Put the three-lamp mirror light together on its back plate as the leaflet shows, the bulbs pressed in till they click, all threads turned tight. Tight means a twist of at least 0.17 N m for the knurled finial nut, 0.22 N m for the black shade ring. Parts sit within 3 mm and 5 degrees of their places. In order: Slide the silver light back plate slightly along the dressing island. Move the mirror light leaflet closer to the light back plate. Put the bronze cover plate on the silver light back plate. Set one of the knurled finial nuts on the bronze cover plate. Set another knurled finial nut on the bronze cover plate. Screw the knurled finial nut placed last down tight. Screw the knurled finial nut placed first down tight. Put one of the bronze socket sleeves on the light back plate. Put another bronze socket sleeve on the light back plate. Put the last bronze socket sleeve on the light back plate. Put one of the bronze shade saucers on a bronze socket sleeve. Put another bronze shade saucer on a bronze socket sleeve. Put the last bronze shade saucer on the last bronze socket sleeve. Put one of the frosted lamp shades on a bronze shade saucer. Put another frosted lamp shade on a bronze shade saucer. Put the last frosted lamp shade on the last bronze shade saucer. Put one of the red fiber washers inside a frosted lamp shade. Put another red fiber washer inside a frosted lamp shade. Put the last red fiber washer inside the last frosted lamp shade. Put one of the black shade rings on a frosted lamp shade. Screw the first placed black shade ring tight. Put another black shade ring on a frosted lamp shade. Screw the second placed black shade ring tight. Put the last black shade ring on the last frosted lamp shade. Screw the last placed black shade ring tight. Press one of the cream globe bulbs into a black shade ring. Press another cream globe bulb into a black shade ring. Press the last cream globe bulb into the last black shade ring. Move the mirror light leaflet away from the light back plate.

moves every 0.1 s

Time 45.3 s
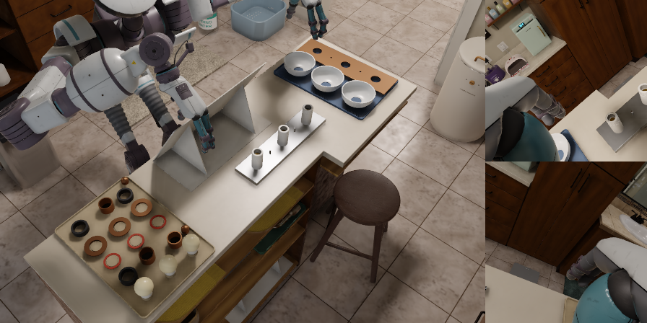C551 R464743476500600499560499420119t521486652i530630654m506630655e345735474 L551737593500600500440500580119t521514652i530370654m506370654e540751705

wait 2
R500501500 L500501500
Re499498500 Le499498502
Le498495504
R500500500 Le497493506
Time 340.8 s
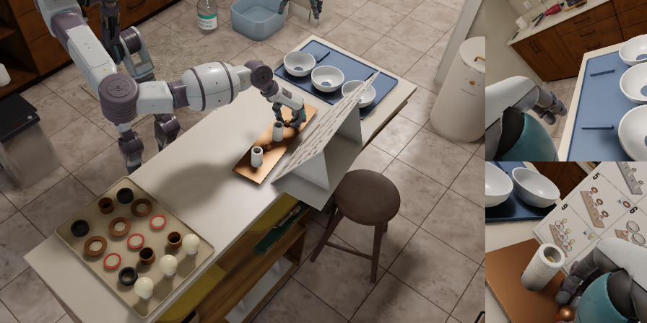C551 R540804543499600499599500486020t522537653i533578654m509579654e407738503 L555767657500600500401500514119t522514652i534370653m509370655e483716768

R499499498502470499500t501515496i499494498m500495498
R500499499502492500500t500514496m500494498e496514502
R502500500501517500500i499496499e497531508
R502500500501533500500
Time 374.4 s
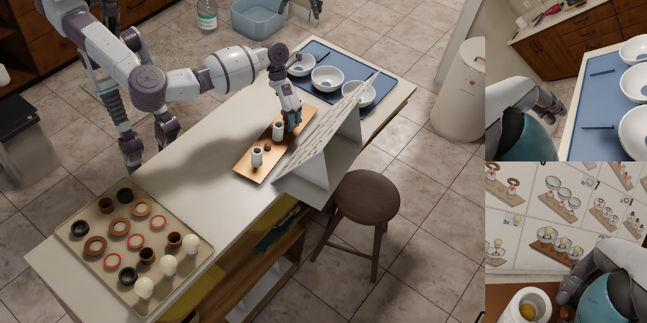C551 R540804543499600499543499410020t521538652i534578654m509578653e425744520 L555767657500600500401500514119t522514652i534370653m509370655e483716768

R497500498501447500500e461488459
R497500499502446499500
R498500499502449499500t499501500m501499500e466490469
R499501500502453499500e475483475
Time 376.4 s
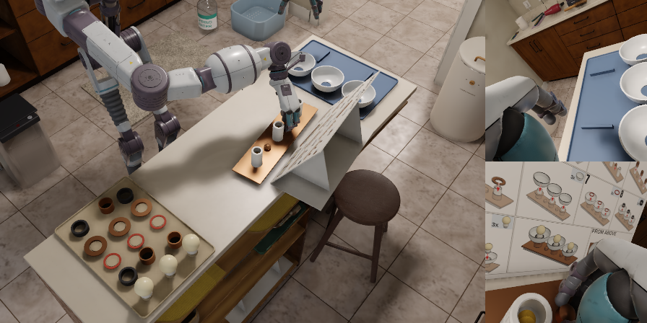C551 R540804543501600501525500403015t516541652i534575653m509578653e427745522 L555767657500600500401500514119t522514652i534370653m509370655e483716768

hold
hold
hold
Rt509513497
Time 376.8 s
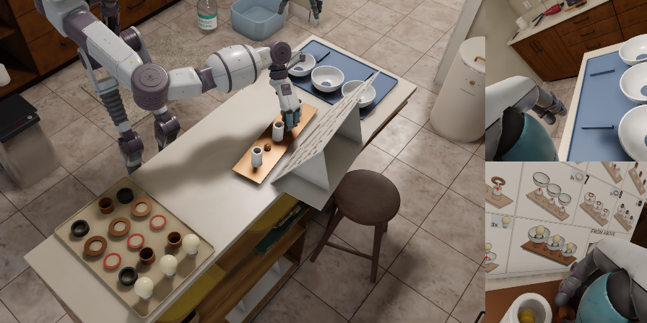C551 R540804543500600500524500403015t516541652i534575654m509577653e427745523 L555767657500600500401500514119t522514652i534370653m509370655e483716768

hold
hold
Rt504506499i499498499m500497499
Rt499500500i500499500m500501500
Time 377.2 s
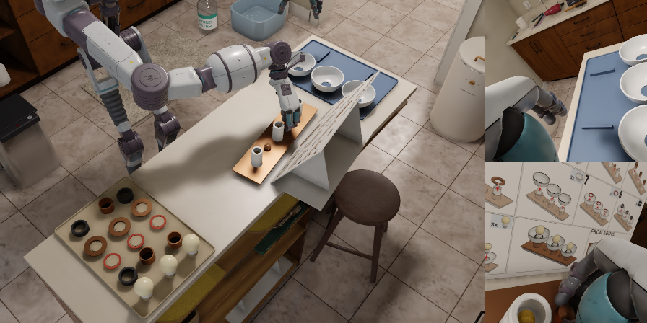C551 R540804543500600500524500403016t517540652i534576654m509577653e427745523 L555767657500600500401500514119t522514652i534370653m509370655e483716768

Rt499500500i500501500
Rt500500499m500501500
R500500500t501500500i500501500m500501500
Rt501499500i500502500m500502500
Rm500501500
Rt501501500i499500500m500498500
R500500500501487500500t501500499i500501500m500499500
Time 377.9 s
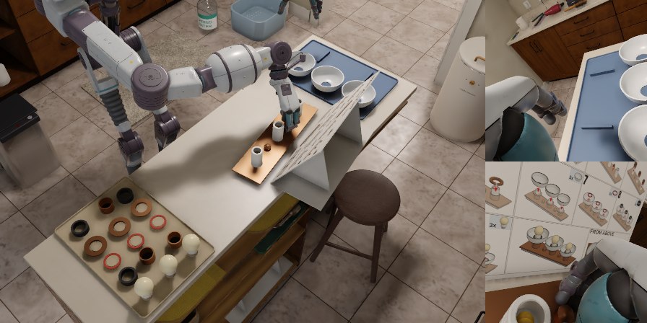C551 R540803543500600499524499403021t516538652i534578654m509579653e427745523 L555767657500600500401500514119t522514652i534370653m509370655e483716768

R500500500501466500500e476492471
R499500498501451500500
R498500499501446499500e462489461
R498500499501459499500
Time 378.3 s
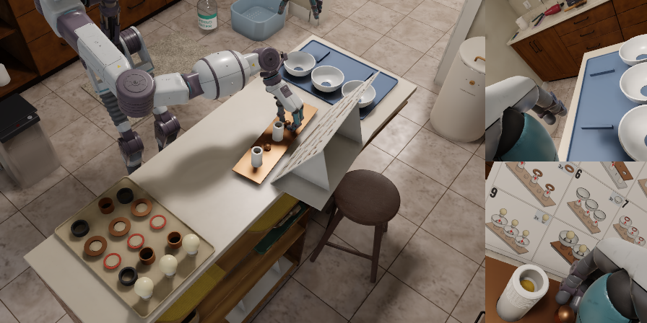C551 R540804543499600499567500426021t517537652i534579654m509579653e416741510 L555767657500600500401500514119t522514652i534370653m509370655e483716768

R499500500501480499500t504497502i500499501m500500501
Ri500496501m500497501
Ri500495500
Ri500494499m500495500
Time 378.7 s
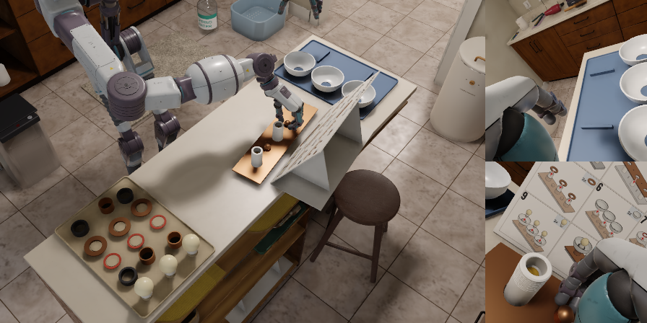C551 R540803543500600499584500446022t521534653i534576655m509577655e412740507 L555767657500600500401500514119t522514652i534370653m509370655e483716768

Rt501508498m499497498
Rt502519495i498492497m499493496
Rt503528491i497488495m499489494
Rt503526491i497487495m499488495
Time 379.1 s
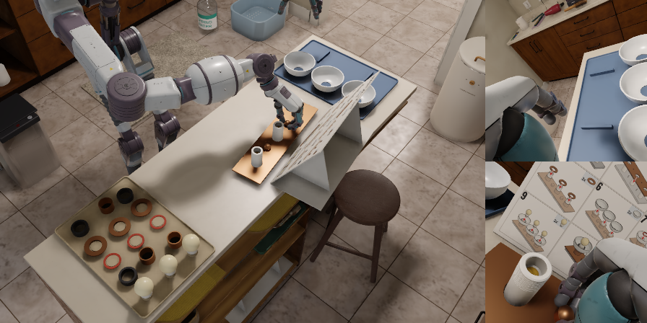C551 R540804543500600500584500446015t521540652i533574654m509576653e412740507 L555767657500600500401500514119t522514652i534370653m509370655e483716768

R500500500500502500500t502519494i498489496m500491497
R500500500500511500500t502517495i499490497m500492497
R500500500500521500500
R501500500500526500500t503518494m499491496e518503516
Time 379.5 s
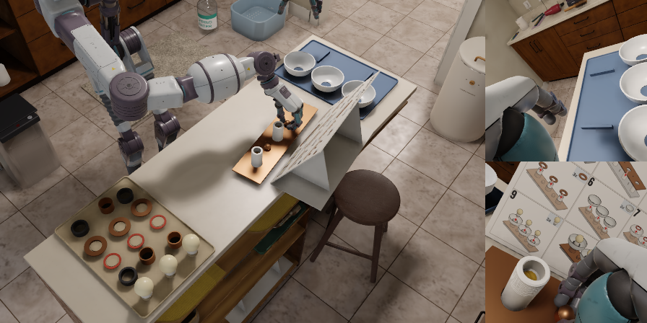C551 R540804543500600500576500435014t519540652i534573654m509576654e414742509 L554767657500600500401500514119t522514652i534370653m509370655e483716768

R501500500500527501500t505521493i497489496m499489495
R500500499499527501500t506518494i498491497m500490496
R500500499499527501500t508521493i498491496m500489495
R500499499499528501500t510523492i497490496m499486494e521503523
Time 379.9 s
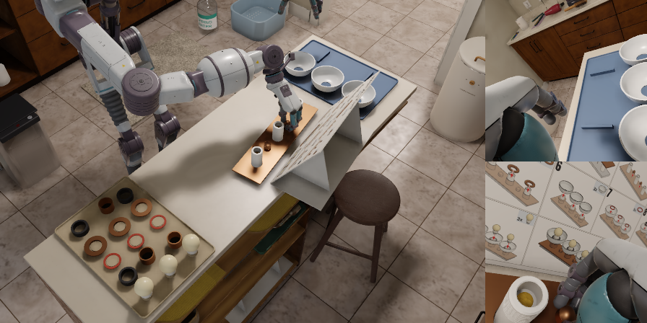C551 R540804543500600501546500411013t515540652i534571653m509577654e422744517 L555767657500600500401500514119t522514652i534370653m509370655e483716768

R499499499499526501500t512525491i497490496
R499499500499516500500
Rt514525492
hold
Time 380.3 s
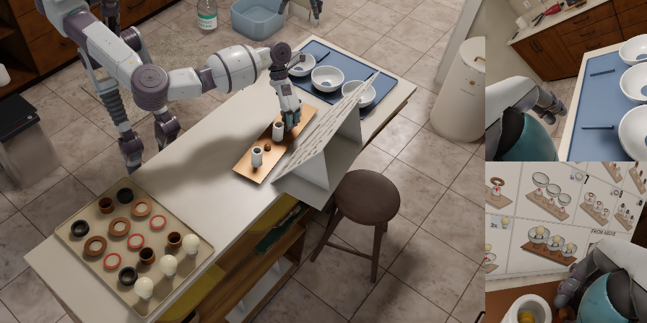C551 R540804543501600500524500403012t514541651i534572654m508576654e427745522 L555767657500600500401500514119t522514652i534370653m509370655e483716768

hold
hold
Rt515525491i497488495
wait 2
Rt510518494i498492497m500491496
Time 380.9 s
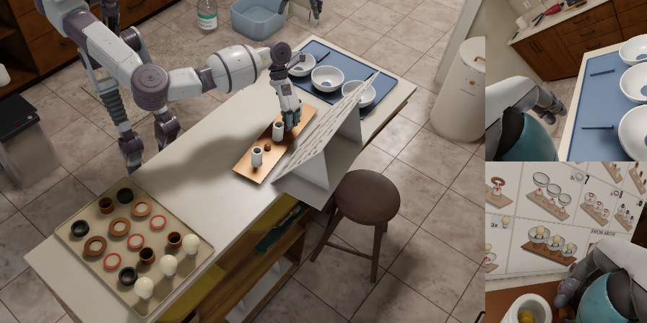C551 R540804543500600500525500403012t517541652i534572654m508576654e427745523 L555767657500600500401500514119t522514652i534370653m509370655e483716768

Rt503505499i499497499m500497499
Rt500499500i500501500m500501500
hold
Rt501500500i500501500m500501500
Rt501500500m500501500
R500500500t500498500i500503500m500503500
Rt502495500i499508500m500505500
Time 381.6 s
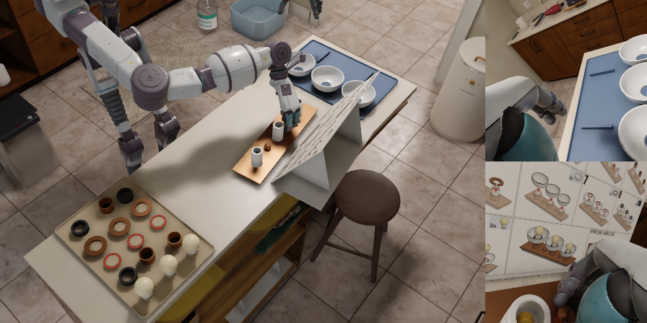C551 R540803543500600500524500403018t516538652i535575654m508578654e427745523 L555767657500600500401500514119t522514652i534370653m509370655e483716768

Rt504494500i499509500
Rt504497501i499505501
hold
Rm501500500
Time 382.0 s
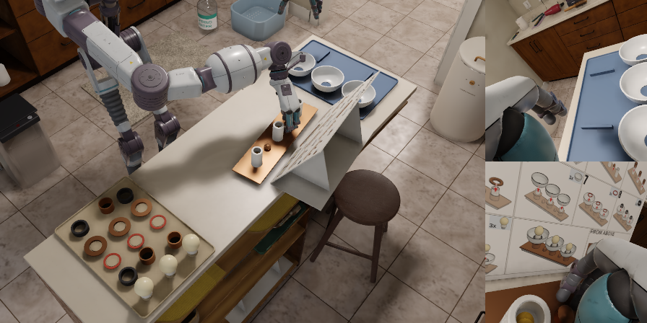C551 R540803543500600500524500403029t520533653i534583655m509582654e427745523 L555767657500600500401500514119t522514652i534370653m509370655e483716768

Rt501501500
hold
hold
hold
hold
Ri500500499
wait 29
R500488500
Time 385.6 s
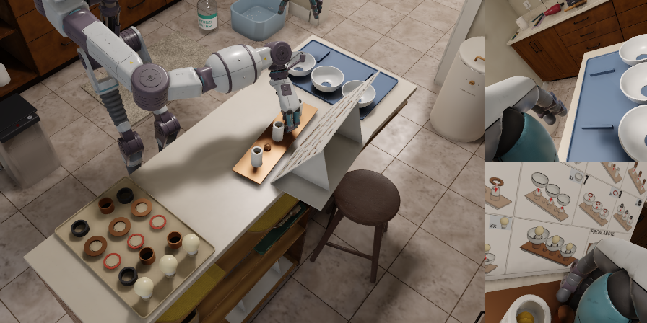C551 R540803543500600500524500403029t521533653i534583654m509582654e427745523 L555767657500600500401500514119t522514652i534370653m509370655e483716768

R500475499e502483496
R499463497e503465491
R496460494t500499500i500501500m500501500e500463488
R494467491500499501500e495474487
